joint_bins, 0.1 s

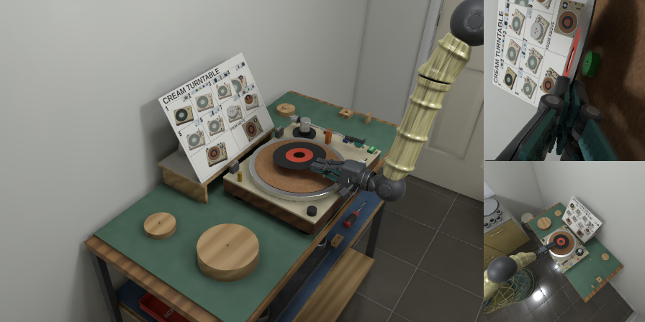R joints 122 6 16 117 8 80 74, 835 -134 170, 99 -5 -11, -11 4 -99, 1. Torso joints 719. Base. Camera 391 928 1042, 45 -66 -60, -83 -56 -1

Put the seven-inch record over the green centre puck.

128 128 128 128 128 128 128 0 127 128 128 128
